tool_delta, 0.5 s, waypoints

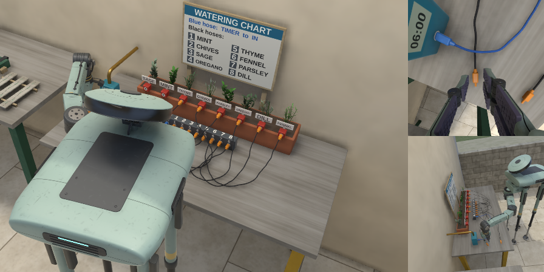R -477 1254 1561, 0 100 0, 3 0 -100, 26. Base. Camera 1320, 4 67 74, 100 -6 0

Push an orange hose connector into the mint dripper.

R499499539500500497500
